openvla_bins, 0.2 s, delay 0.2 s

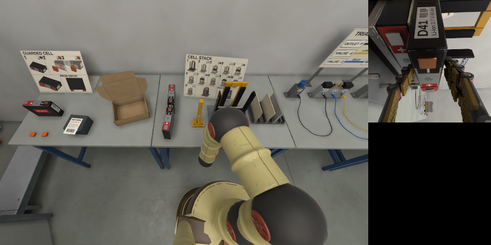R 292 12 895, 63 -68 39, -1 -51 -86, 61. Base. Camera 896, 0 -50 -86

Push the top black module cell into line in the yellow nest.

128 138 123 128 128 128 119 128 128 128
